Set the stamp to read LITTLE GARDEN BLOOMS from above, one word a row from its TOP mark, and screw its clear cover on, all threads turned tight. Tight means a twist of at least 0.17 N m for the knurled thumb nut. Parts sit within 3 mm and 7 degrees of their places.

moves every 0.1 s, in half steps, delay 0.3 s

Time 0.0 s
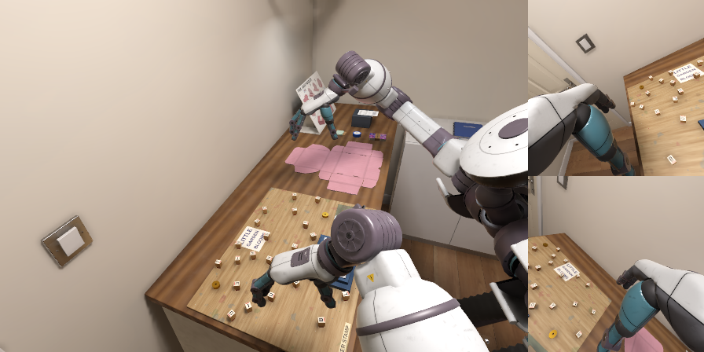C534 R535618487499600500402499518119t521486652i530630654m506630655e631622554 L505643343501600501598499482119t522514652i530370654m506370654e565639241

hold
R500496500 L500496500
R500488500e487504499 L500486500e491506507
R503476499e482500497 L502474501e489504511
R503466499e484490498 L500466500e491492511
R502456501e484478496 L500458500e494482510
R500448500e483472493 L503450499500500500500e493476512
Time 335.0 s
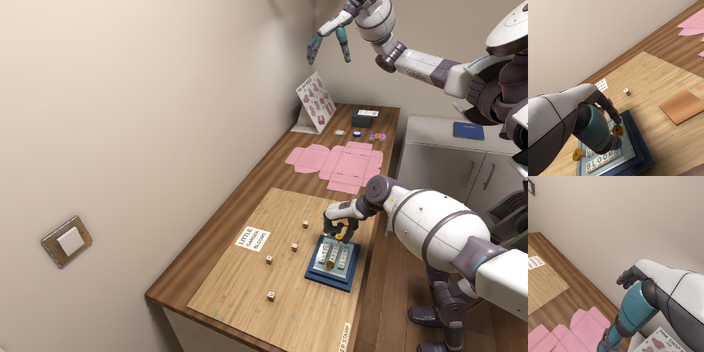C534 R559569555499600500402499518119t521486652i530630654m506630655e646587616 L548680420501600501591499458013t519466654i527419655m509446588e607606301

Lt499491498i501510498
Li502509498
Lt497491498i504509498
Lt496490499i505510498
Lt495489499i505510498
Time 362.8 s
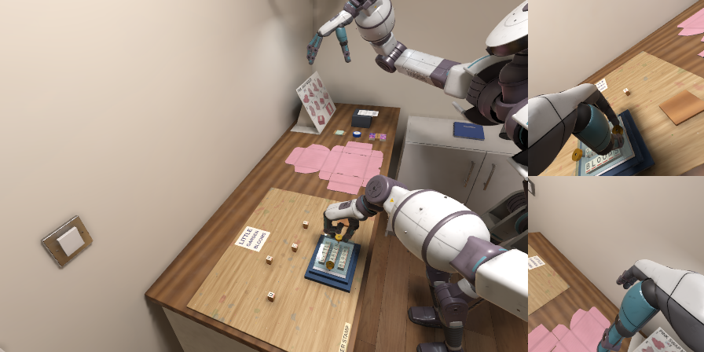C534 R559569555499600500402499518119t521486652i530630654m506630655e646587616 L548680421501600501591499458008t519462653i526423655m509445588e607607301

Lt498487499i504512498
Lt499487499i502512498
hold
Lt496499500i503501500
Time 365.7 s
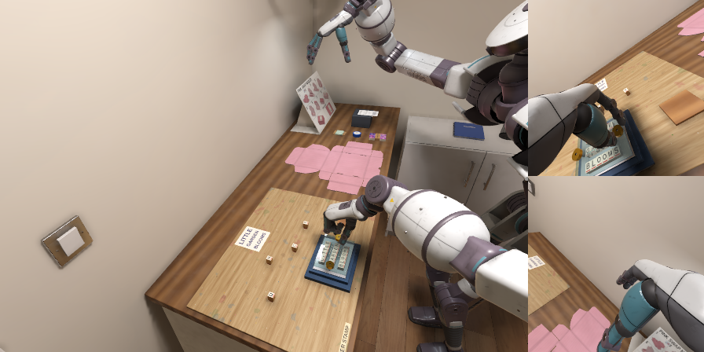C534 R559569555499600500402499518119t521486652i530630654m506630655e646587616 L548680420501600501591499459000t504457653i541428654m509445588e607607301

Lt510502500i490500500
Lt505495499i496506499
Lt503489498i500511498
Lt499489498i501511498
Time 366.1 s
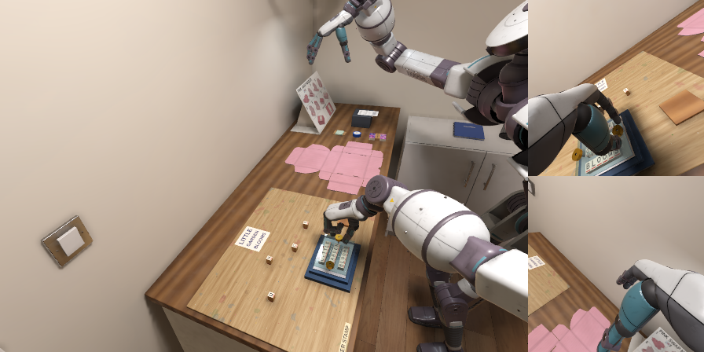C534 R559569555499600500402499518119t521486652i530630654m506630655e646587616 L548680420501600501591499458013t519466653i526419654m509445588e607607301

Li502509498
Lt498491498i503509498
Lt497490499i504510498
Lt495489498i505510497
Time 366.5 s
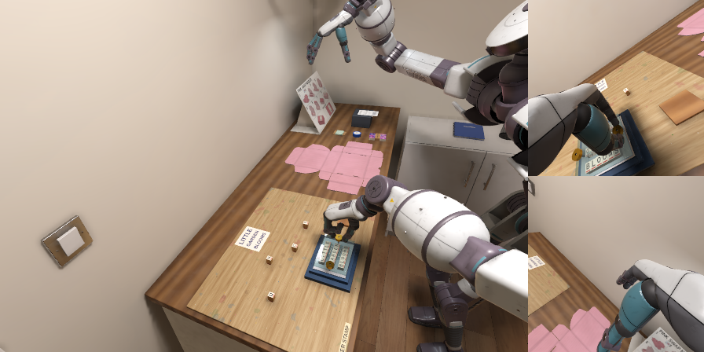C534 R559569555499600500402499518119t521486652i530630654m506630655e646587616 L548680421501600501591499458007t520462653i524423654m509445588e607607301

Lt495488498i506511497
Lt495487498i505512497
Lt497487499i504512498
Lt498487499i502512498
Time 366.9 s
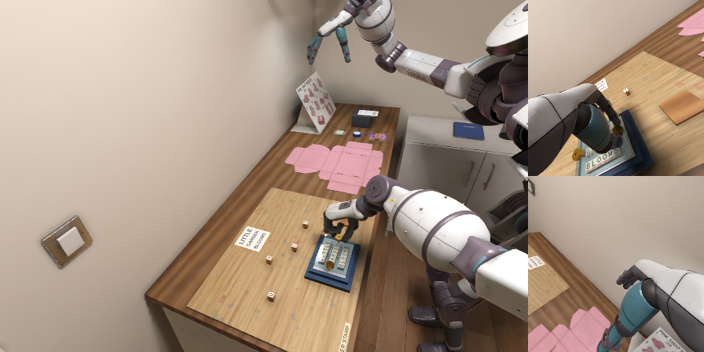C534 R559569555499600500402499518119t521486652i530630654m506630655e646587616 L548680420501600501591499459005t515461653i530424655m509445588e607606301

Lt495495500i503504500
Lt494498499i504501499
Lt494500499i504498499
Lt498503499i502496499
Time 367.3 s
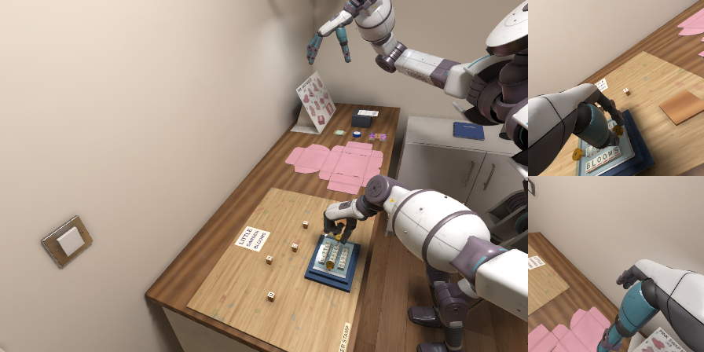C534 R559569555499600500402499518119t521486652i530630654m506630655e646587616 L548680420501600501591499459000t509457654i537429655m509445588e607606301

Lt505507499i496493500
Lt512509500i489491501
Lt515508500i485493500
Lt512504500i488497500
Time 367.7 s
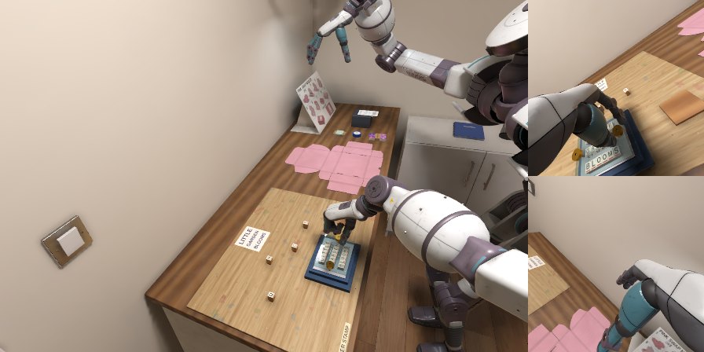C534 R559569555499600500402499518119t521486652i530630654m506630655e646587616 L548680420501600501591499458003t505459653i539426654m509445588e607607301

Lt507497499i494504499
Lt504491499i499509499
Lt502489498i501511498
Lt499491498i501510498
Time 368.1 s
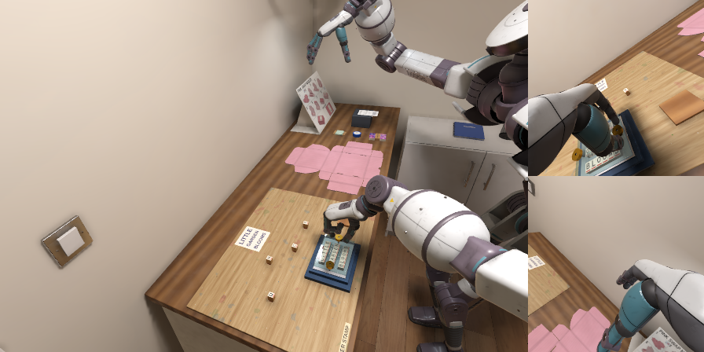C534 R559569555499600500402499518119t521486652i530630654m506630655e646587616 L548680420501600501591499458012t521465653i524420654m509445588e607607301

Lt498491498i502509498
Lt497491499i504510498
Lt496490498i505510497
Lt494489498i505511497
Lt494487498i505512497
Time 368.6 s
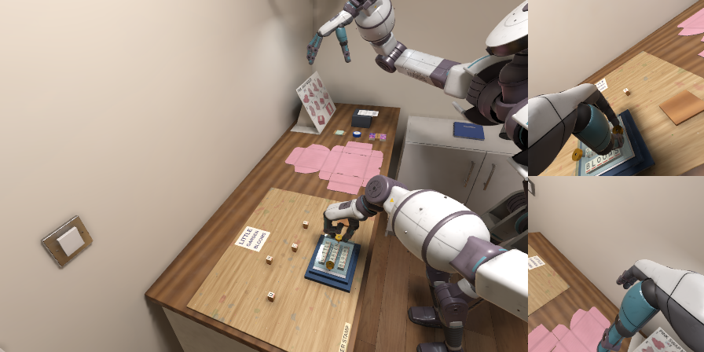C534 R559569555499600500402499518119t521486652i530630654m506630655e646587616 L548680420501600501591499459007t520462653i525423655m509445588e607607301

Lt495487498i505513497
Lt496486498
Li501512497
Lt493496499i503501500
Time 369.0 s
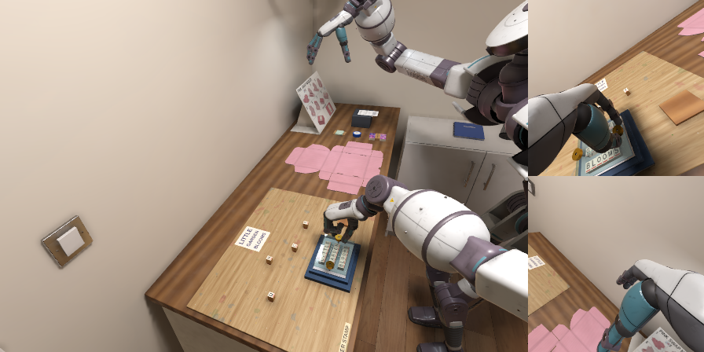C534 R559569555499600500402499518119t521486652i530630654m506630655e646587616 L548680420501600501591499459003t514459654i534426655m509445588e607606301

Lt492499499i505498500
Lt493500499i504496500
Lt501504499i499493500
Lt509508500i491491500
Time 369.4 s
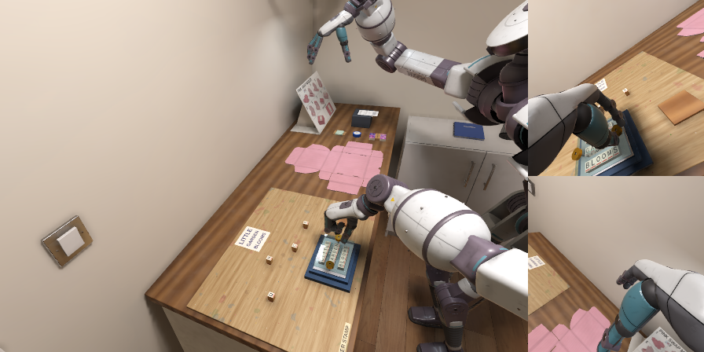C534 R559569555499600500402499518119t521486652i530630654m506630655e646587616 L548680421501600501591499459000t506457654i539430654m509445588e607607301

Lt515509500i486492500
Lt514506500i486496500
Lt509500500i492501500
Lt504493499i497507499
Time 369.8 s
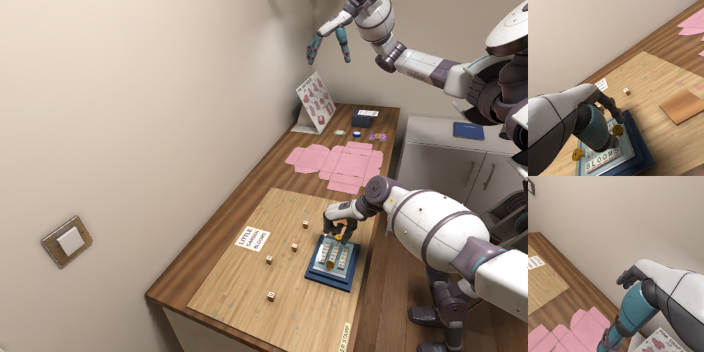C534 R559569555499600500402499518119t521486652i530630654m506630655e646587616 L548680420501600501591499458010t513463653i532421654m509445588e607607301

Lt502489498i500511498
Lt499490498i501511498
Li502510498
Lt498490498i503510498
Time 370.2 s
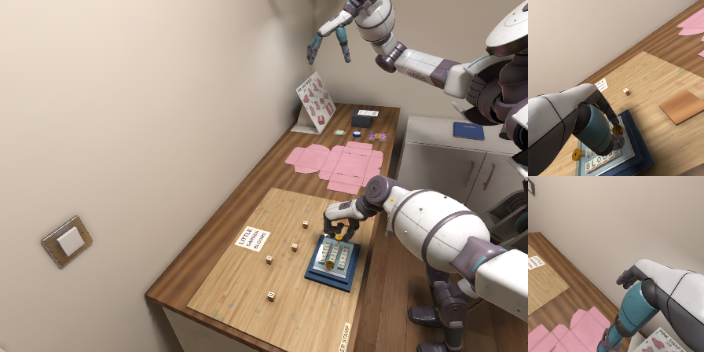C534 R559569555499600500402499518119t521486652i530630654m506630655e646587616 L548680421501600501591499458008t521463653i524422654m509445588e607607301

Lt497490498i504510497
Lt495489498i505511497
L500500500t495488498i506512497
Lt495487499i505512498
Lt496487499i503512498
Lt497487498i501512497
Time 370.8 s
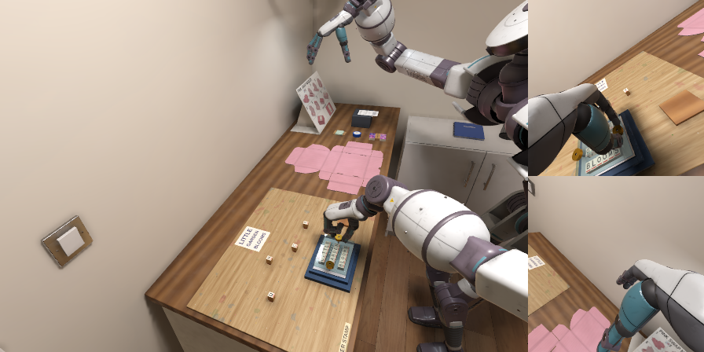C534 R559569555499600500402499518119t521486652i530630654m506630655e646587616 L548680420501600501591499459006t517461653i529424655m509445588e607607301

Lt494496499i503504499
Lt493498498i505500499
Lt493500499i505498500
L496500498t498503499i501495500
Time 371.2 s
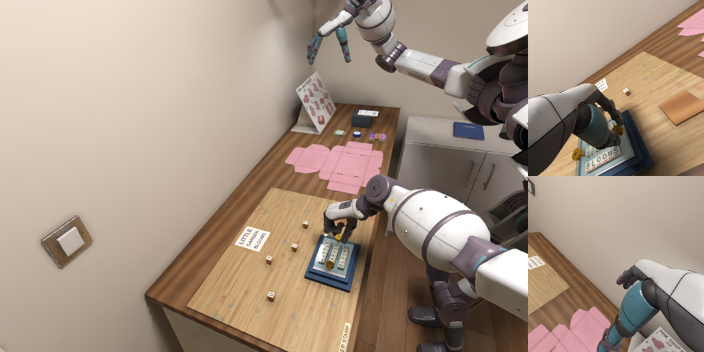C534 R559569555499600500402499518119t521486652i530630654m506630655e646587616 L548680421501600501591499459001t511458654i536429655m509445588e607607301

Lt506507500i494493500
Lt513508500i488492500
Lt515507500i486494500
Lt511502500i490499500
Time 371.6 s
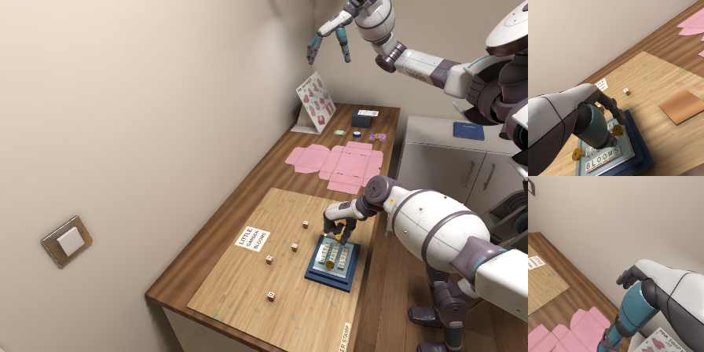C534 R559569555499600500402499518119t521486652i530630654m506630655e646587616 L547680420501600501591499459003t505459653i540426655m509445588e607606301

Lt506496499i495505499
Lt502490498i499510498
Lt501489498i500511498
Lt499490498i501510498
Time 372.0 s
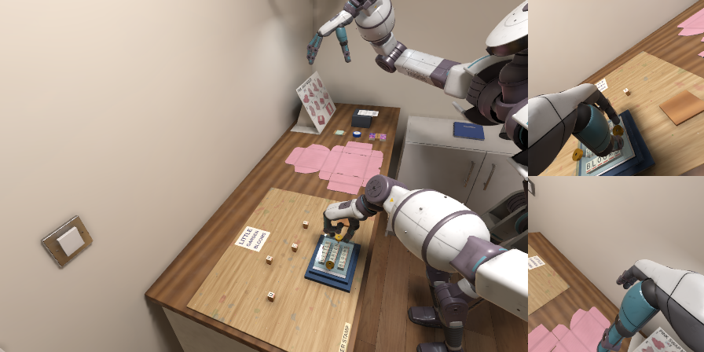C534 R559569555499600500402499518119t521486652i530630654m506630655e646587616 L548680420501600501591499458013t521466653i525420655m509445588e607606301

Li502510498
Lt498491499i503510498
hold
Lt497490498i503510497
Li503510497
Lt497490498i504510497
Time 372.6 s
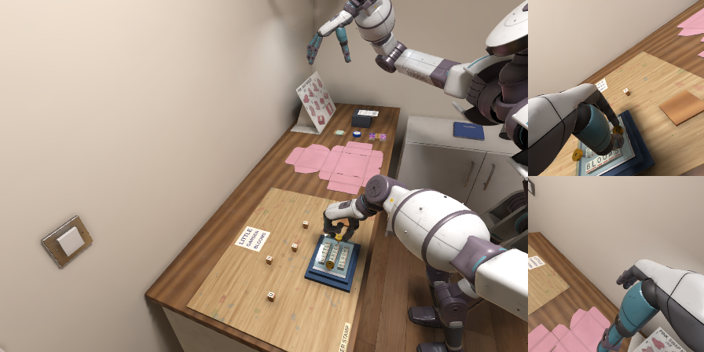C534 R559569555499600500402499518119t521486652i530630654m506630655e646587616 L547680421501600501591499458008t520462654i525423655m509445588e607606301

Lt498490498
hold
Lt497501500i502499500
Lt496504500i502496500
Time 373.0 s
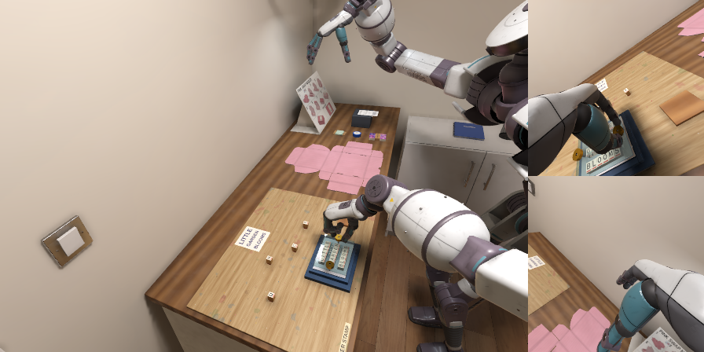C534 R559569555499600500402499518119t521486652i530630654m506630655e646587616 L548680420501600501591499459006t517461654i529424655m509445588e607606301

hold
L500500500t501504500i498496500
Lt505503500i495497500
Lt507502500i493498500
Lt506500499i494500499
